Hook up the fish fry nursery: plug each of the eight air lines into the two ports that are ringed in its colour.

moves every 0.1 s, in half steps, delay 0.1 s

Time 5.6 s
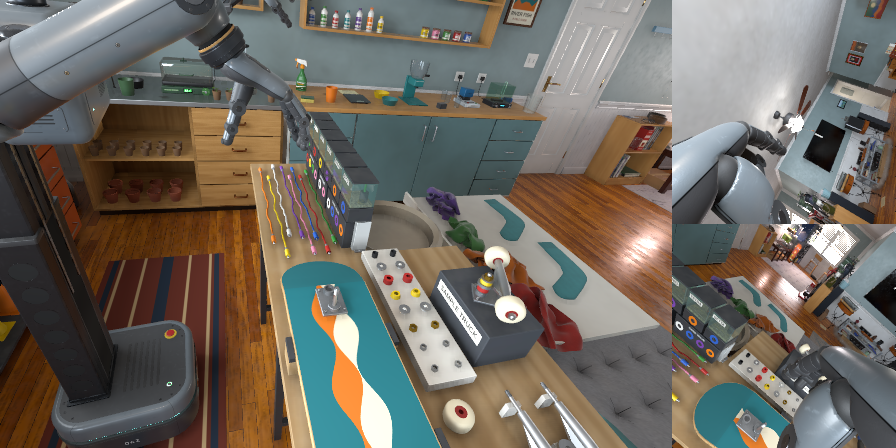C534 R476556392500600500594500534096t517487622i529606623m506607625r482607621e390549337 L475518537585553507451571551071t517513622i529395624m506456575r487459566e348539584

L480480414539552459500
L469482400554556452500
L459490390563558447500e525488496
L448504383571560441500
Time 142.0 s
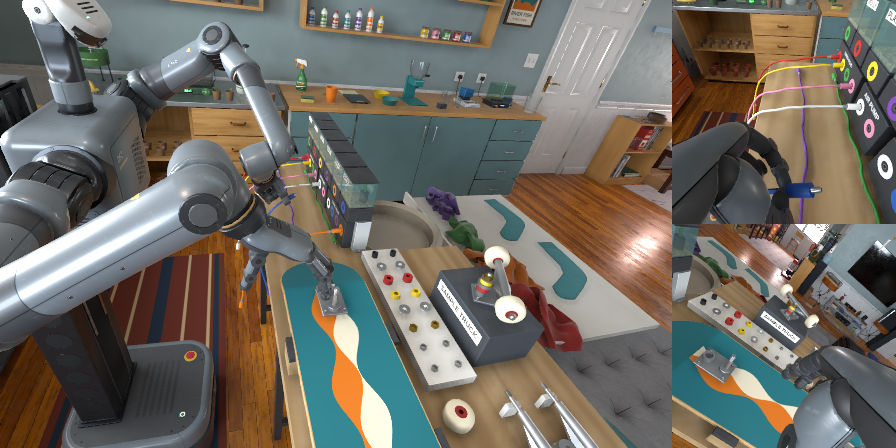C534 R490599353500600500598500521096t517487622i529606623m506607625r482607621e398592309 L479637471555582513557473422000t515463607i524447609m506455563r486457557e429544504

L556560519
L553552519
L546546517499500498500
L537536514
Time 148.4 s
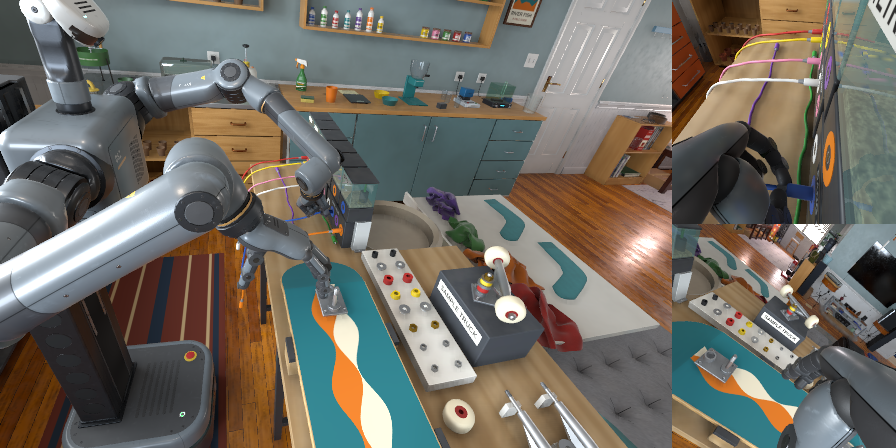C534 R490598353500600500598500521096t517487622i529606623m506607625r482607621e398592309 L507649480554583515566469432000t514460606i525445611m506455563r486457557e439564501

L496502498
L496502498
hold
hold
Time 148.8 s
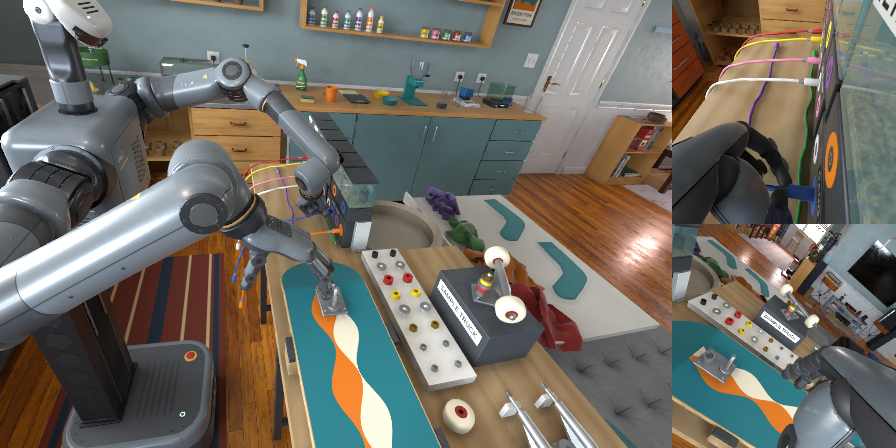C534 R490599353500600500598500521096t517487622i529606623m506607625r482607621e398592309 L507649480554583514566469432000t515461607i524446611m506455563r486457556e439562502

hold
R500502500
hold
hold
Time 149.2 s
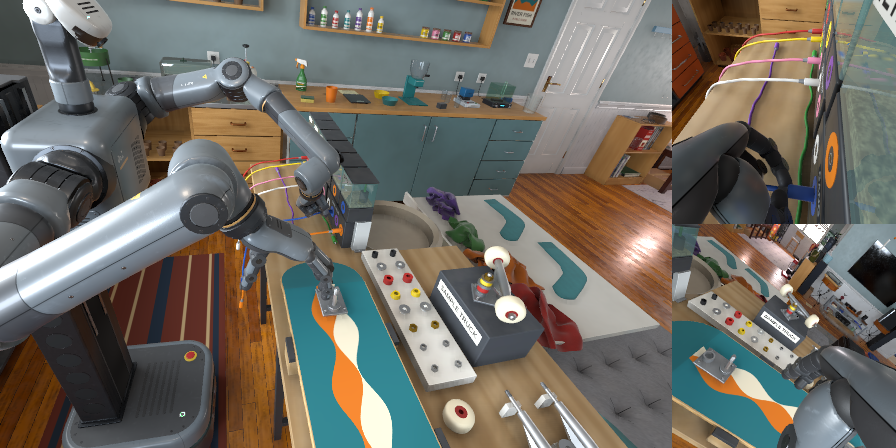C534 R490599353500600500598500521096t517487622i529606623m506607625r482607621e398592309 L506649480554583514566469432000t515461607i524446611m506455563r486457556e439563502

hold
hold
hold
L498500497
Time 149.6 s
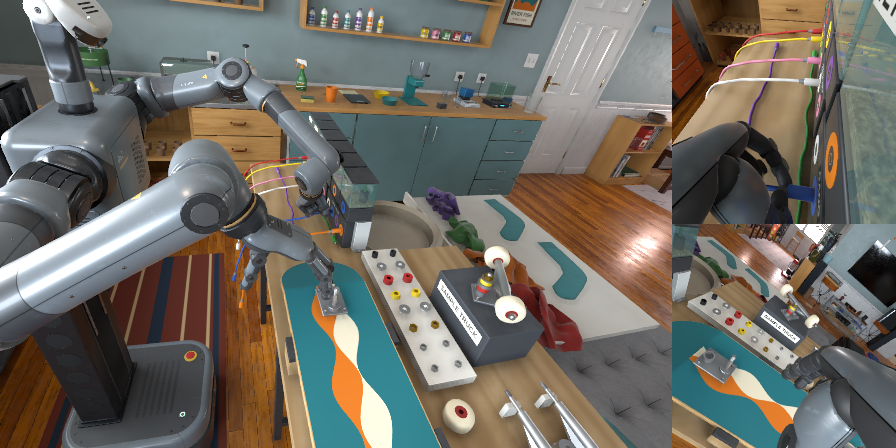C534 R490599353500600500598500521096t517487622i529606623m506607625r482607621e398591309 L506649480554583514566469432000t515461607i524446611m506455563r486457556e439563502

hold
hold
hold
hold
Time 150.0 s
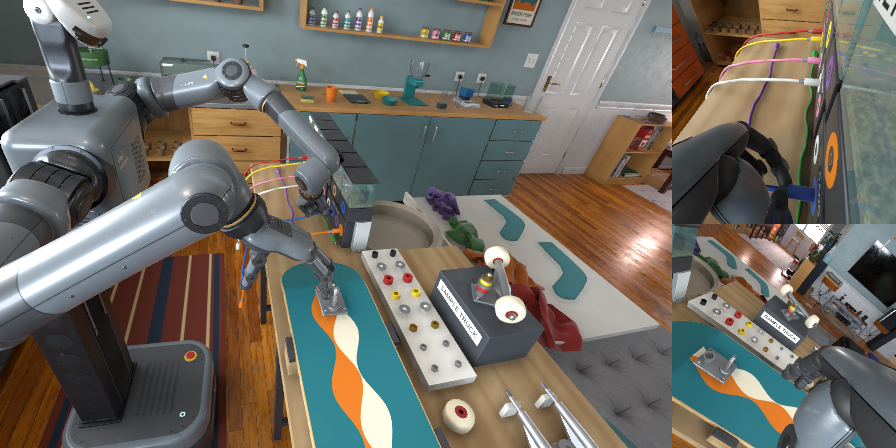C534 R490599353500600500598500521096t517487622i529606623m506607625r482607621e398591309 L506649480554583514566469432000t515461607i524446611m506455563r486457556e439563502

hold
hold
hold
hold
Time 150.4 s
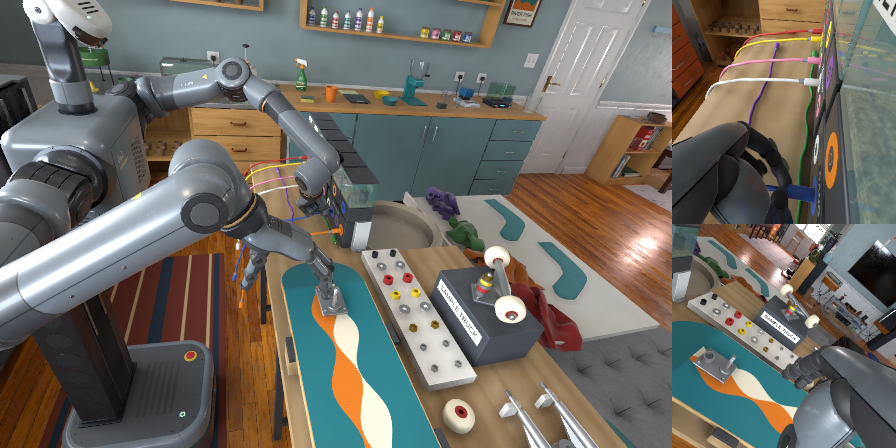C534 R490599353500600500598500521096t517487622i529606623m506607625r482607621e398591309 L506649480554583514566469432000t515461607i524446611m506455563r486457556e439563502

hold
hold
hold
hold
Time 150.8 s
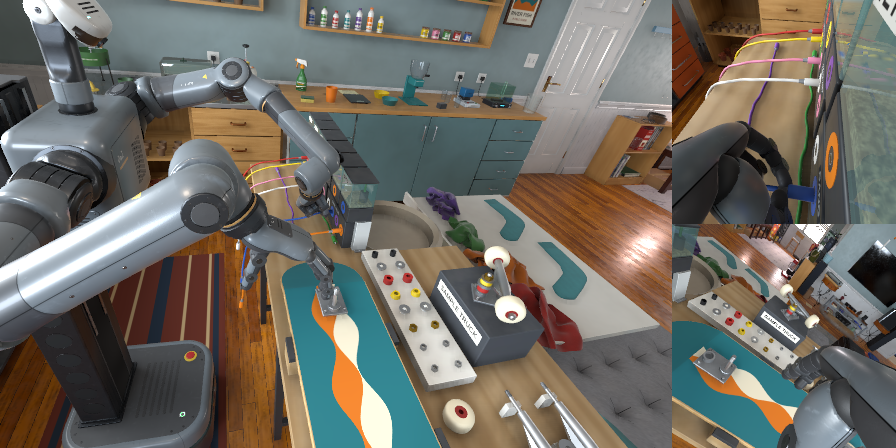C534 R490599353500600500598500521096t517487622i529606623m506607625r482607621e398591309 L506649480554583514566469432000t515461607i524446611m506455563r486457556e439563502

hold
hold
hold
hold
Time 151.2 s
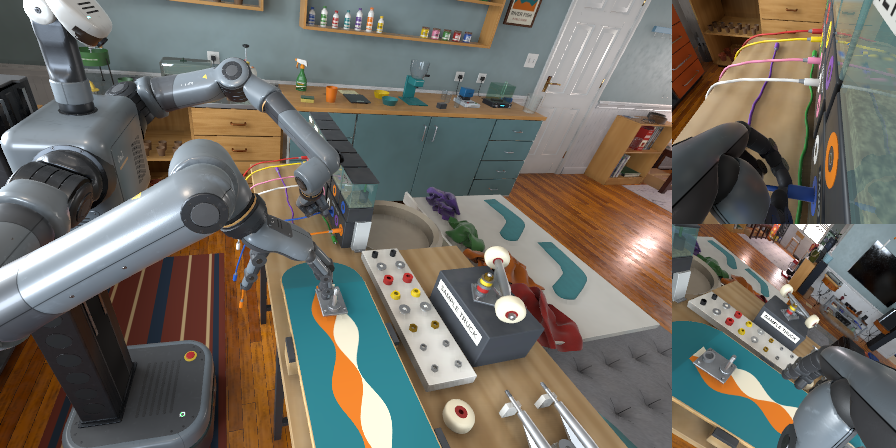C534 R490599353500600500598500521096t517487622i529606623m506607625r482607621e398591309 L506649480554583514566469432000t515461607i524446611m506455563r486457556e439563502

hold
hold
hold
hold
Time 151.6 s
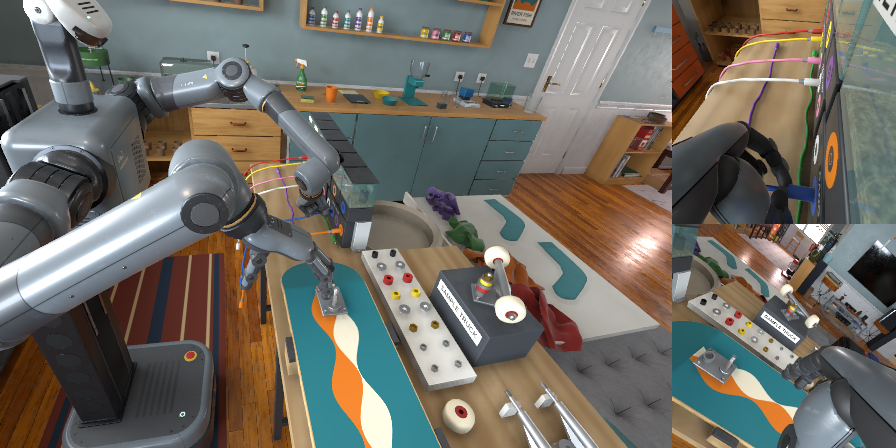C534 R490599353500600500598500521096t517487622i529606623m506607625r482607621e398591309 L506649480554583514566469432000t515461607i524446611m506455563r486457556e439563502

hold
hold
hold
hold
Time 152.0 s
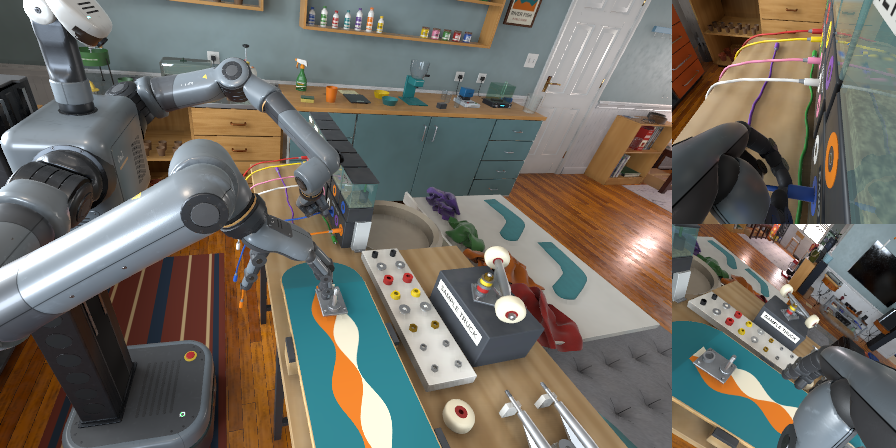C534 R490599353500600500598500521096t517487622i529606623m506607625r482607621e398591309 L506649480554583514566469432000t515461607i524446611m506455563r486457556e439563502

hold
hold
hold
hold
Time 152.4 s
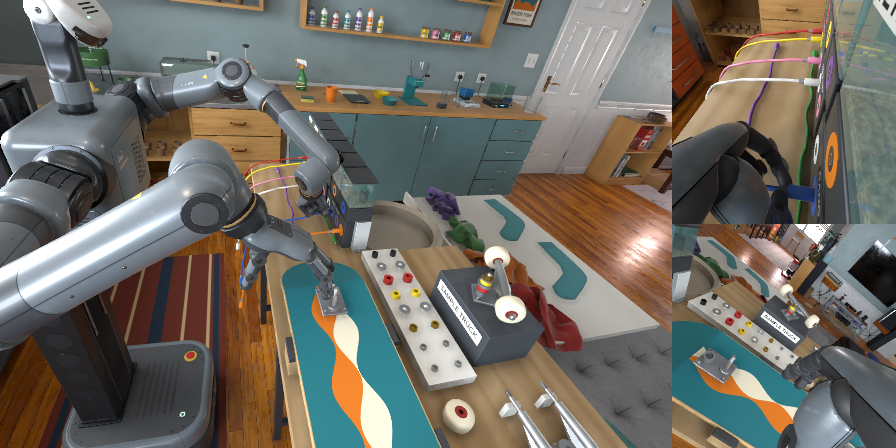C534 R490599353500600500598500521096t517487622i529606623m506607625r482607621e398591309 L506649480554583514566469432000t515461607i524446611m506455563r486457556e439563502

hold
hold
hold
hold
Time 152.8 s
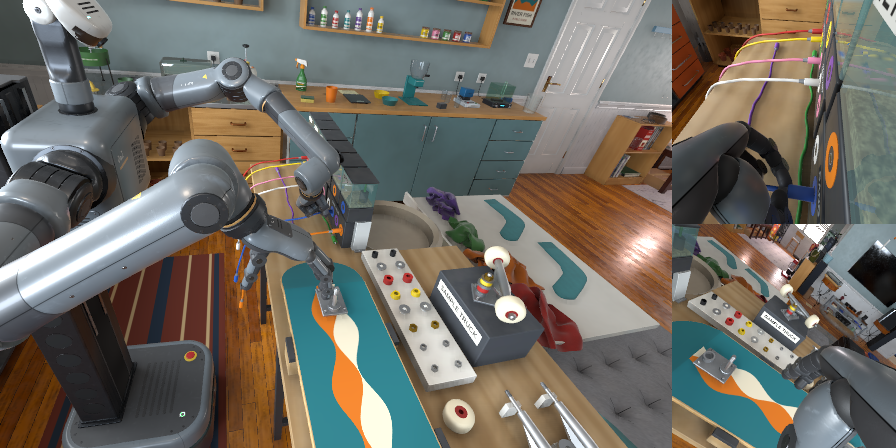C534 R490599353500600500598500521096t517487622i529606623m506607625r482607621e398591309 L506649480554583514566469432000t515461607i524446611m506455563r486457556e439563502

hold
hold
L499500498t504490495i499513491m500500501
L500500497t504495497i500507494m500501504r500501503
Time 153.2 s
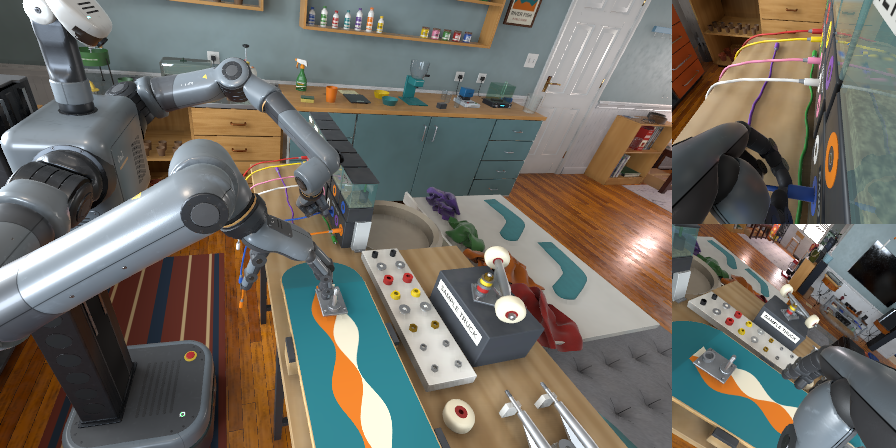C534 R490599353500600500598500521096t517487622i529606623m506607625r482607621e398591309 L506649480554583514566469432000t515462607i524446611m506455563r486457556e439563502

L499494498t503504500i500497497m500500507r500501505
R499502498 L495486497t503509501i501491498m500500508r500503507e493478498
L483474495t503509501i501491499m500500506r500502508
L471464495i500493500m500501505r500501508
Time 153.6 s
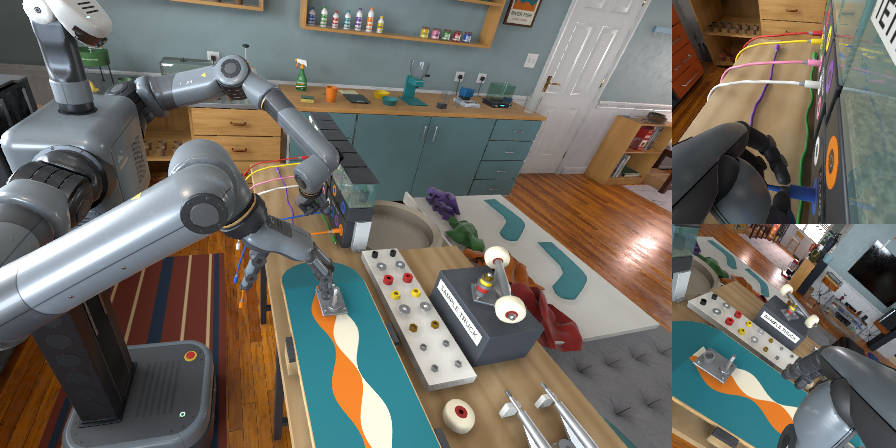C534 R490599353500600500598500521096t517487622i529606623m506607625r482607621e398591309 L506646479554583514566469432003t517467607i525440609m506455571r487460562e438561501

L463458496t500502500i500498500r500500504
L458456492r500499501
L454458490m500500501r500500499
L454462490r500500499
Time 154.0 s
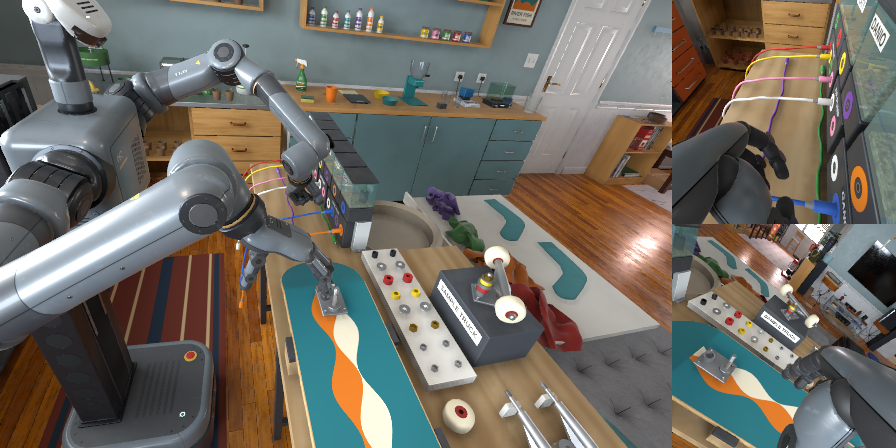C534 R490599353500600500598500521096t517487622i529606623m506607625r482607621e398591309 L497637478554583514566469431008t518471608i525436609m506456574r487460568e434553504

L465472492
L479484496
L492496499
hold
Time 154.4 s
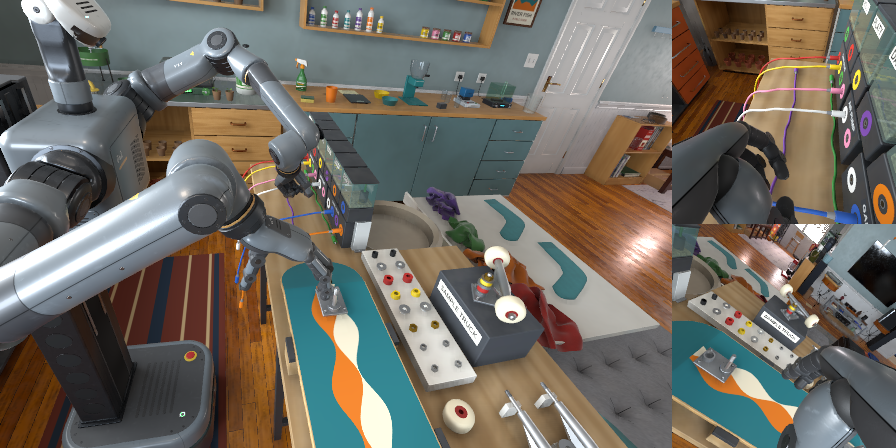C534 R490599353500600500598500521096t517487622i529606623m506607625r482607621e398591309 L491631476554583514566469431008t517471608i525437609m506456575r487460567e431547507

L500502500
hold
hold
hold
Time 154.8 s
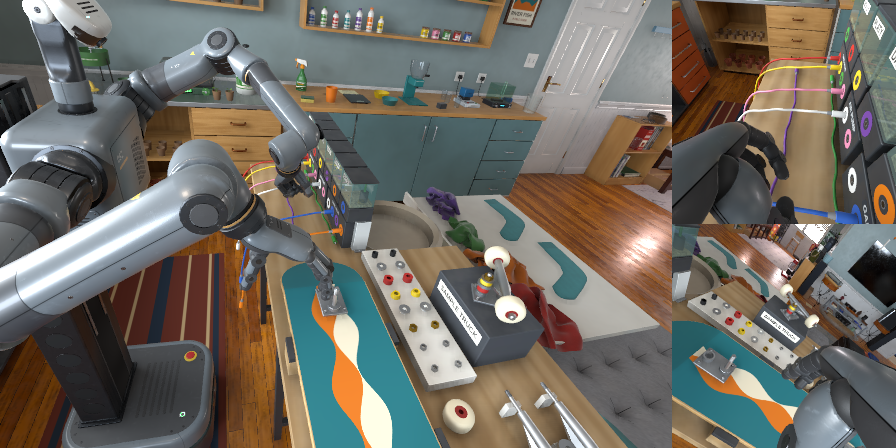C534 R490599353500600500598500521096t517487622i529606623m506607625r482607621e398591309 L491631476554583514566469431008t517471608i525437609m506456575r487460567e430547507

L493502495504520505500t500502500i500499500
L490500490509538511500t500508501i501493500
L486498488512546511500t500512500i501488500
L486498488512546511500t500516504i502484505
